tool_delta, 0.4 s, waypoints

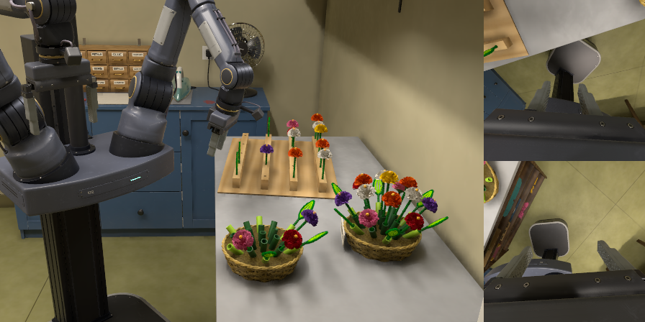R -345 308 942, 0 100 0, -73 0 -69, 110. L -64 501 1319, -25 96 11, -35 2 -94, 46. Base. Camera 1512, 1 38 93, 100 -2 0

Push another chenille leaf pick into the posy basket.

R500500500500500500500 L530356530489478478500 B500500500
